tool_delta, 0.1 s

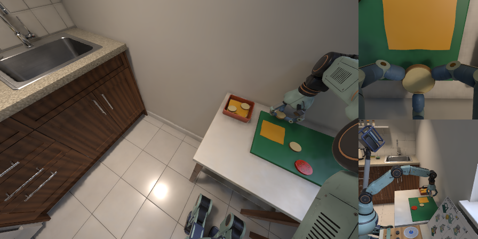R 488 464 349, 0 100 -1, -49 1 87, 40, tips 0 -28 133, 24 14 133, -24 14 133. Base. Camera 514, 0 82 57, 100 0 0

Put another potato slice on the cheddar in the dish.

R522521491504500505497t500501499i498499499m501499500 B500500500
